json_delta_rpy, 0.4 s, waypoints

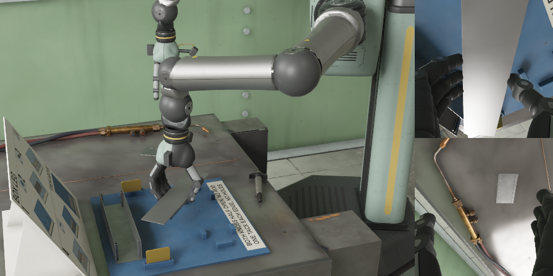R 559 -3 653, 0 0 -100, 0 100 0, 126, tips 0 -75 145, 23 74 147, 0 74 147, -23 74 147. L 464 469 554, 3 -1 -100, -96 29 -3, 55, tips 0 39 145, 23 -34 147, 0 -34 147, -23 -34 147. Base. Camera 238 1800 1330, 10 -90 -42, -99 -11 -1

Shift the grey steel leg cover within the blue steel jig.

{"right": {"position": {"x": 0.1, "y": -0.1, "z": -0.2}, "rotation": {"roll": 0.0, "pitch": -0.1, "yaw": 0.0}}, "left": {"position": {"x": 17.7, "y": 2.0, "z": -1.9}, "rotation": {"roll": -0.1, "pitch": -0.1, "yaw": 24.6}, "grip": 0.32, "thumb": {"thumb_x": 0.0, "thumb_y": -8.8, "thumb_z": -1.5}, "index": {"index_x": 0.0, "index_y": 4.6, "index_z": -0.2}, "middle": {"middle_x": 0.0, "middle_y": 4.7, "middle_z": -0.5}, "ring": {"ring_x": 0.0, "ring_y": 4.8, "ring_z": -0.5}}}
